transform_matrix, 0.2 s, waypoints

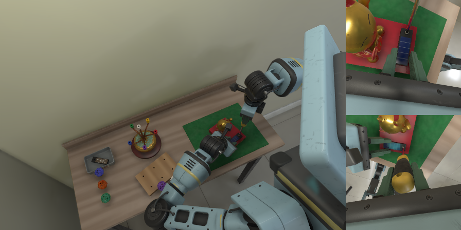R 426 34 976, -2 -1 -100, 61 -79 0, 33. L 411 90 826, 19 -65 -73, -96 -26 -2, 25. Base. Camera 86 445 1769, 51 -15 -84, -38 -92 -7
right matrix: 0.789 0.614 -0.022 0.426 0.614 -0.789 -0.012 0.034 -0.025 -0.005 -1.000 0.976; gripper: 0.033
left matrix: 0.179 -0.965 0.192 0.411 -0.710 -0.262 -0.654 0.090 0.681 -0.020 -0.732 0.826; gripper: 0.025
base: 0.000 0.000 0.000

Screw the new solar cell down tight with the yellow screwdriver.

right matrix: 0.792 0.611 -0.023 0.427 0.610 -0.792 -0.012 0.034 -0.025 -0.004 -1.000 0.973; gripper: 0.015
left matrix: 0.181 -0.965 0.190 0.411 -0.711 -0.262 -0.653 0.090 0.680 -0.017 -0.733 0.825; gripper: 0.019
